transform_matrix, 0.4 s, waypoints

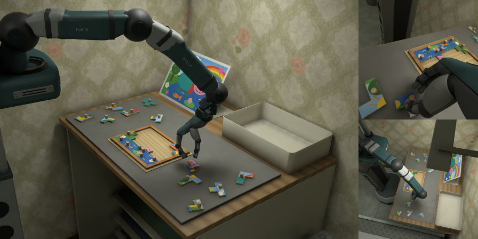R 530 -202 68, -11 -39 -92, -58 77 -26, 27, tips 15 26 125, 21 67 125, 4 68 125. Camera -152 -1271 850, 46 77 -45, 86 -50 2
matrix: -0.804 -0.584 -0.109 0.530 -0.507 0.770 -0.387 -0.202 0.309 -0.256 -0.916 0.068; gripper: 0.027; thumb: 0.015 0.026 0.125; index: 0.021 0.067 0.125; middle: 0.004 0.068 0.125

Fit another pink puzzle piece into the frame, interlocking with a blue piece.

matrix: -0.984 -0.001 -0.180 0.530 0.101 0.825 -0.555 -0.202 0.149 -0.565 -0.812 0.069; thumb: 0.015 0.025 0.125
